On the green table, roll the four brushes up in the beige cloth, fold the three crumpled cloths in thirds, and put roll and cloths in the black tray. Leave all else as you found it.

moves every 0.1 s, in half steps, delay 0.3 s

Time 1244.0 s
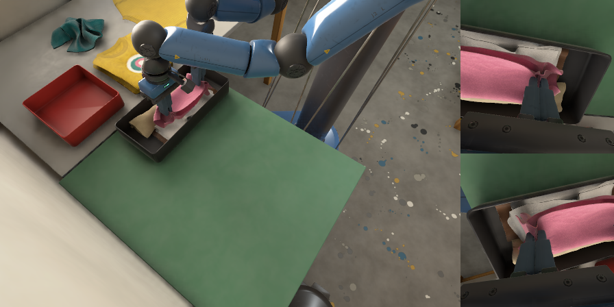C563 R474655397488598485442481421005e531626460 L453655368495600494441493420004e535606373

R501524498507500495500 L501522498505500497500
R503522500505502497500 L501522498507500495500
R501520498505502497500 L504522498507500495500
R503518497505500497500 L504520498505500497500
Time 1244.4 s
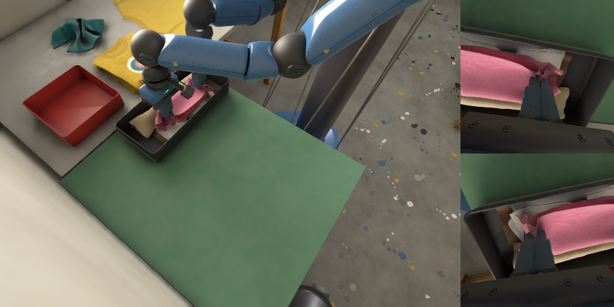C563 R474661397492599490442487420005e530626459 L453660368499600498441498419004e534605372

R503516497504500495500 L503518500504500498500
R503516497503500497500 L503514500504502498500
R501514496503500497500 L504514501
R501514496 L504512501501500498500
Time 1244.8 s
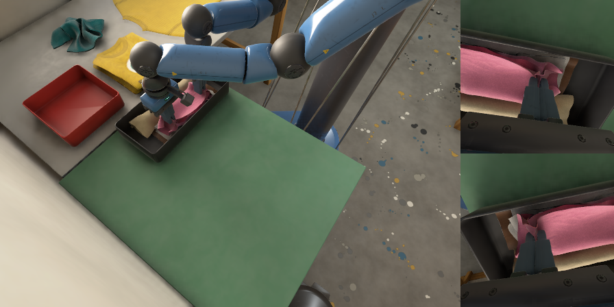C563 R475665396495600494441492420005e529626458 L454665368501600503441503419004e533604370

R500512497503500500500 L506512502
R500510497 L503510503
R498506496 L503508503
R500506497 L503504503
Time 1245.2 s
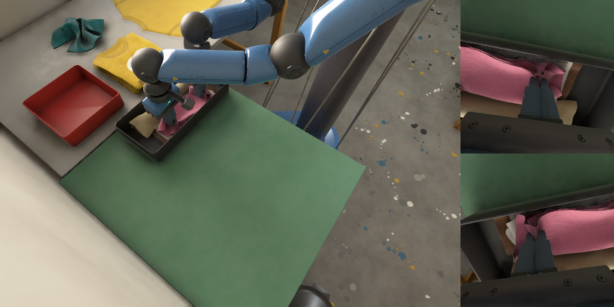C563 R475668395497600495441494419005e528626457 L455667368503600504441505420004e533604370

hold
R500500500 L502500501501500498500
hold
hold
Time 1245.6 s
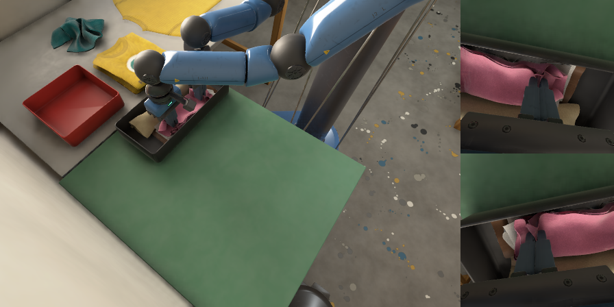C563 R475669395496600496441494419005e528626457 L455669368503600504441505420004e533605370

R502502501 L500502497
L498504496
R503504503 L497504497
R503506505 L497504497
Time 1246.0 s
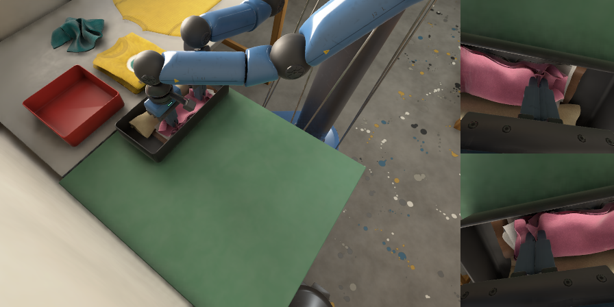C563 R474669395496600496441494419005e528626457 L455669368503600504441506420004e533605370

L497504497
R502504504501500498500 L497504497
hold
hold
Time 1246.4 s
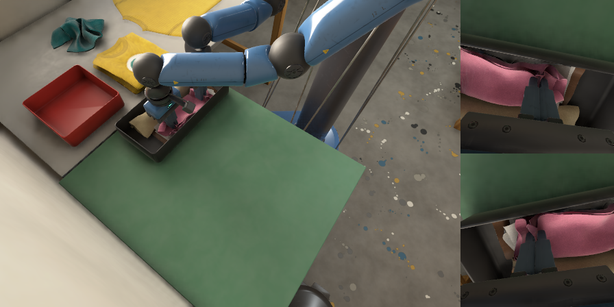C563 R475670395496600496441494419005e528626457 L455670367503600504441506420004e532604370

hold
R502504501500500500506 L500502500500500500508
L500504500
L500504500
L500504500
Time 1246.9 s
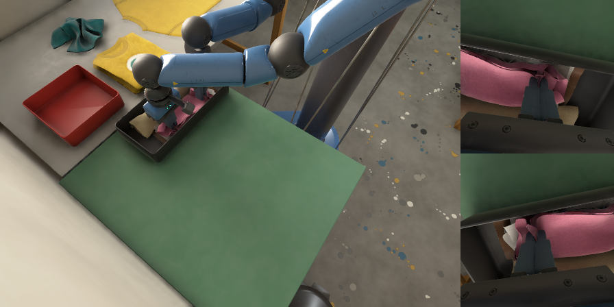C563 R475670395497600496441494419005e528626457 L455671367503600504441506420004e532604370

R500506503 L500504500
L500504500
hold
hold
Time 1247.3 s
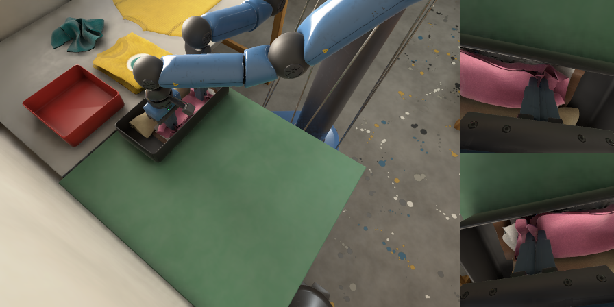C563 R475670395497600495441494419005e529626458 L455672367503600504441506420004e532603370

L500502500
hold
L500504500
R500506503
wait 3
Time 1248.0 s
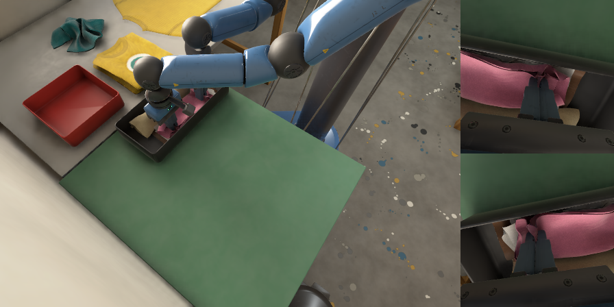C563 R475670395497600495441494419005e529626458 L455672367503600504441505420004e532603370

hold
R502506504503500500510 L500500500500500500510
R503506505503500500503 L498496496500500500505
R505504507501500498506 L497496495500500500508
R505506507 L495500496
R502504507500500500509 L497504497500500500509
R504502508 L497504495
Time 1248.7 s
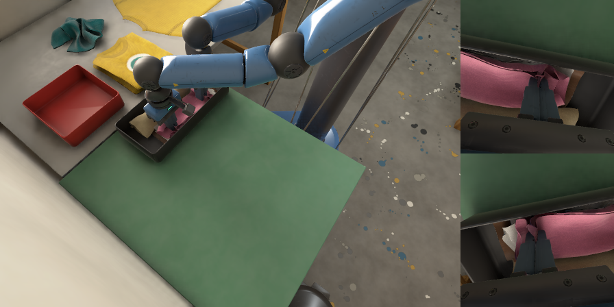C563 R475671396497600496441494419005e529626458 L455671367503600504441505420004e532603370

R505504507502500501506 L497504495500500500514
R503504505 L497504495
R503504505501500498505 L497504495500500500505
R503506505 L495504493
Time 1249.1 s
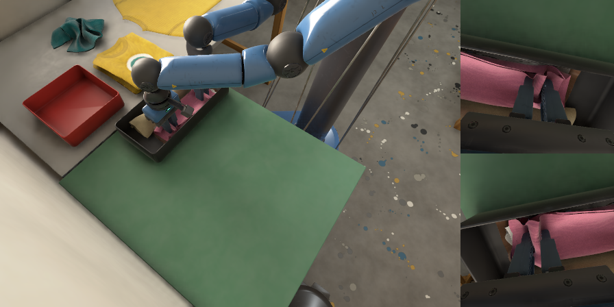C563 R476671397496600496441494419021e530626459 L454672366503600505441506420021e531602369

R503506505500500500505 L495504493500500500505
R505504507 L495506493
R505504507500500500505 L498506493500500500505
R503506505 L498504493
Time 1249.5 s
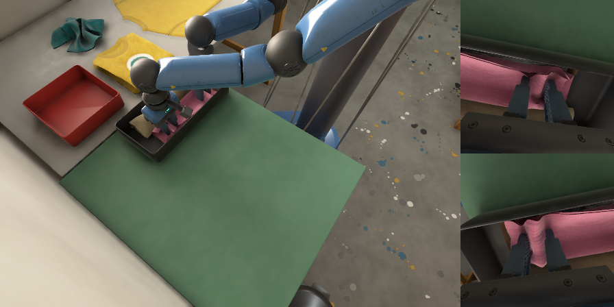C563 R477671398497600496441495419031e530626459 L453672365503600505441506420030e530602369

R502504504501500498505 L498506493500500500506
R503504505 L498506493
R503504505500500500505 L498506493500500500505
R503506505 L497506495
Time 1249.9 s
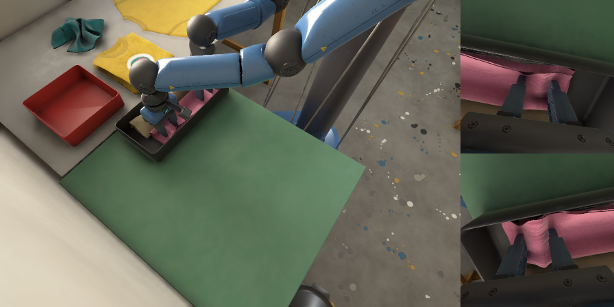C563 R478671399496600496441494419040e531626461 L452672364503600504441505420040e529601368

R502504504500500500505 L497506495501500498505
R502504507 L496506492
hold
R500504500
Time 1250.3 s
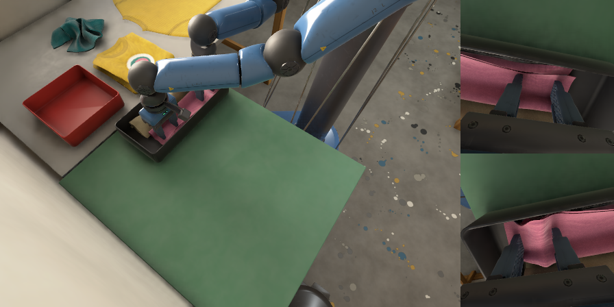C563 R478672400496600496441494419050e532626461 L452672363502600504440505420050e529600368

R500504500
hold
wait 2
R500496500 L498496496497500500500
R500486500 L500488497
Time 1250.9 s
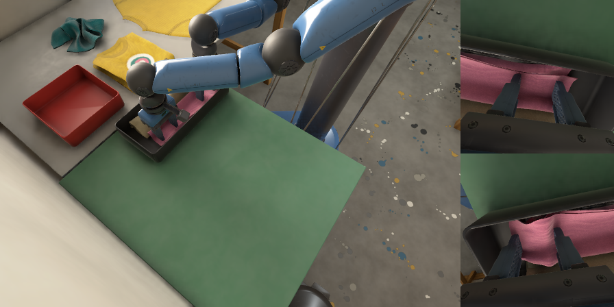C563 R479672400496600496441494419050e533626462 L451672363503600505440506420050e528599367

R500478500498502499500 L500480500497498500500
R500472500497502500500 L500472500
R501468498496500505500 L500468500496500502500
R500468497496500505504 L503466500496500502504
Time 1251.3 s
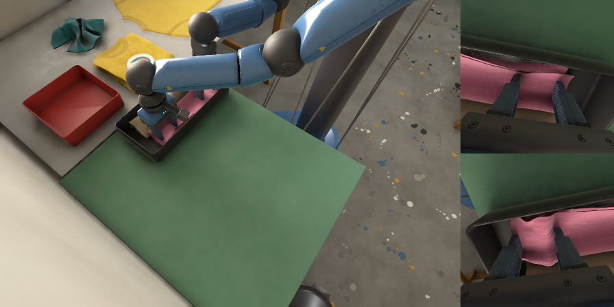C563 R479670400497600496441495419050e532627462 L451671362503600504441504420050e528600368

R498468496493500505500 L504466498
R500468494491500505506 L503470497499500502506
R501474496492500506500 L501474498497500503500
R498480496493500505500 L503480500
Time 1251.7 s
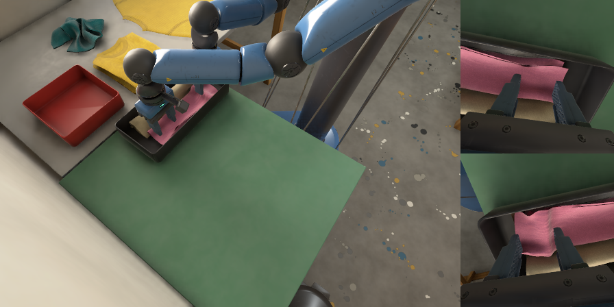C563 R479663400494600492441490420050e533626462 L452663362502600501441502419050e530602368

R500488497 L503490500
R500496500499500502500 L500498500
hold
hold
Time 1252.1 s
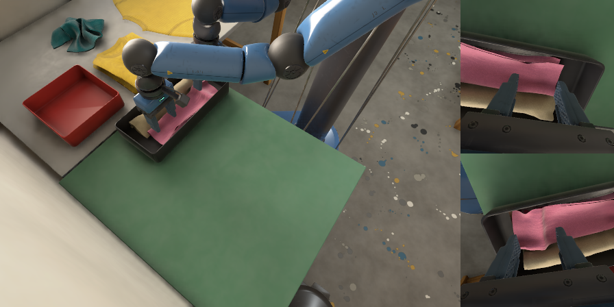C563 R479658399491599487441484421056e534627464 L452658362500600500441500419056e531603369

hold
hold
R507492495499496502505 L519490493497496503505
R513484490497492503511 L538478485496490507511
R519476487496490505500 L556472479495486512500
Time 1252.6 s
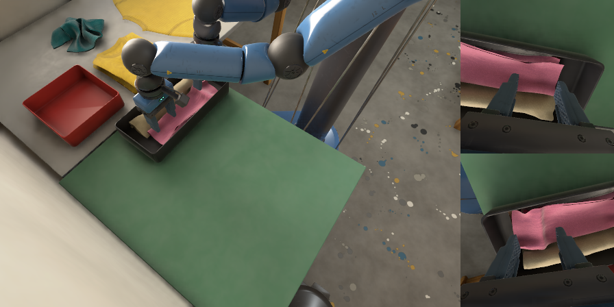C563 R478658399490599486442483421056e534627464 L452658362500600500441500419056e531603369

R521472484498486506509 L567468476497484513513
R525474482498484506500 L572468474495482512500
R525476479498484506504 L573472472495482512504
R524480481498486506500 L572478474495482509500
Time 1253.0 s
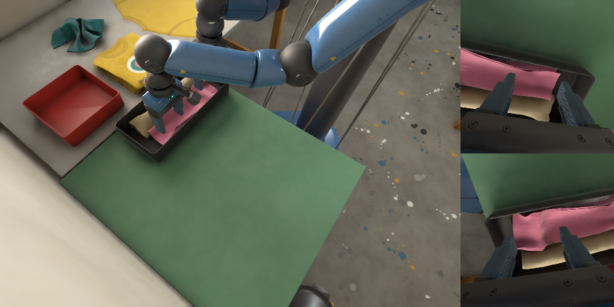C563 R481654397488598484447480417073e534627464 L461653358493600497448494415073e545613368

R524484481498486506503 L570484473495482506503
R528486479498484506500 L573488472495480506500
R529486475496482505500 L576490472496480507503
R530488473496482505500 L578490469496480507500
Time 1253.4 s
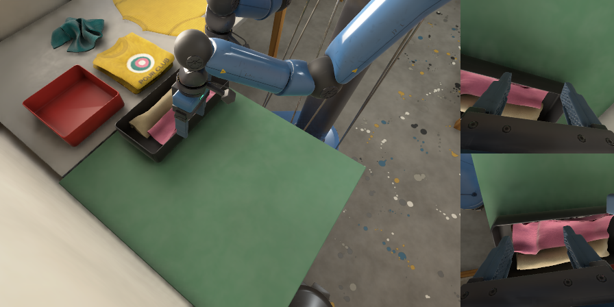C563 R486649393486597481457477413077e534627464 L475648353486599493459488410077e557619368

R533488473498482506505 L582490467498478506500
R534488471498482506500 L584490466498478506500
R534488469496480505500 L585490467496478507505
R535490467496480505500 L585492467496478507500
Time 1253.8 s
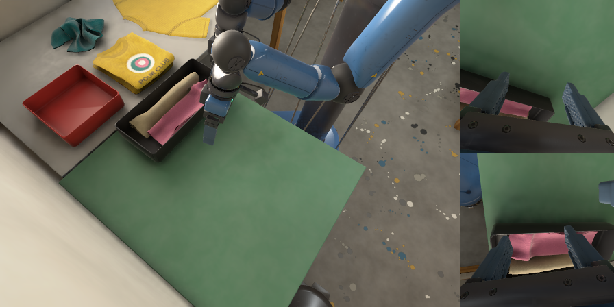C563 R492647388484596477470473409080e535627464 L491645347482598487474483405083e572624369

R537490468498480506505 L584492469498478509500
R536490470499482504500 L582492467498478509500
R533490470497482503500 L581492469499478507504
R532492472496482505500 L577494471499480507500
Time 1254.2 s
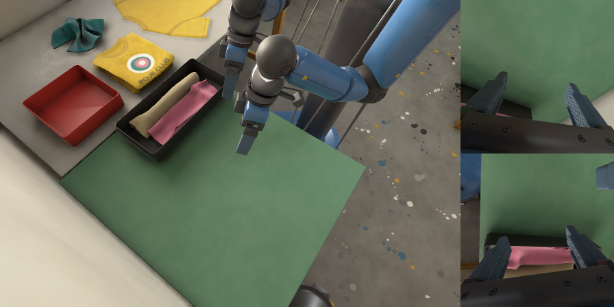C563 R500644381484595473485470406085e534627463 L510643339479596482492480402088e588626372

R532492472496482505503 L573496472499482507500
R527494473497484503500 L566496474499482507500
R526494475497486503500 L559494476498484506500
R524494478497488503500 L553496477499486504500
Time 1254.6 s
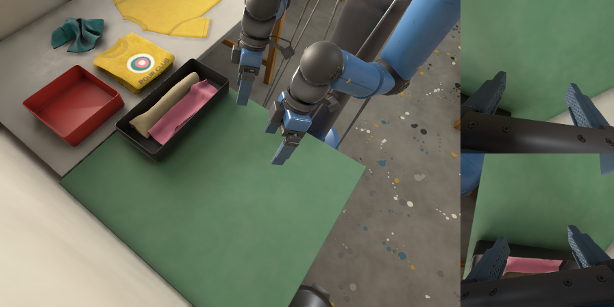C563 R509642373484594468501468405093e534626460 L530641332475594478511480403092e606625382

R520496483497490503500 L545498480499488504500
R516498484499492502500 L536500486500490503500
R512498489499494502500 L525500489500494503500
R507498495 L514500493
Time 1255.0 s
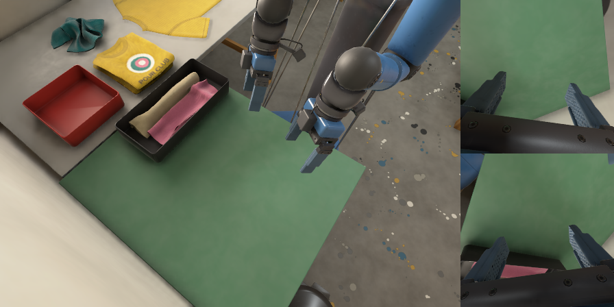C563 R514641369485593465511467406093e534626457 L542641327473593475522480404092e610624389

L505500497500498500500
R500500500
hold
hold
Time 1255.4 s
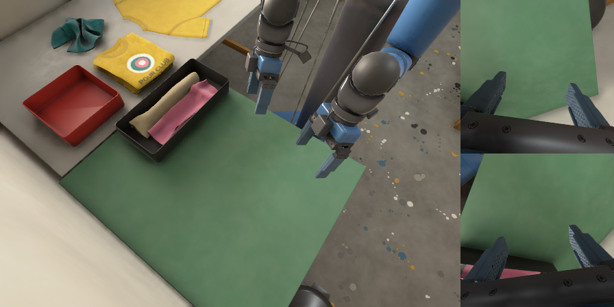C563 R516640366486592464515466407093e534626456 L548641325472592473527481406092e610622394

hold
hold
hold
hold
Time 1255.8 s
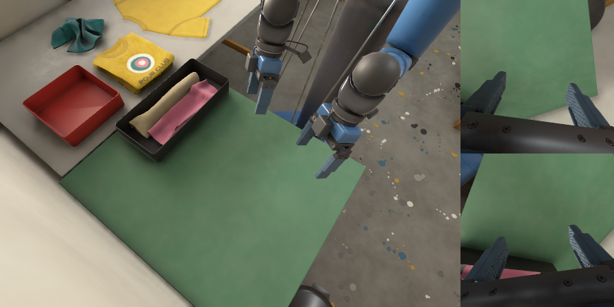C563 R516641366486592464515466407093e534626456 L548641324473592473528481406092e610622394

hold
hold
hold
hold
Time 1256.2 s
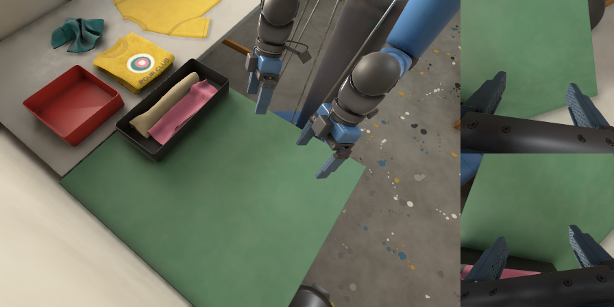C563 R516640366486592464515466407093e534626456 L548641324473592473528481406092e610622394

done
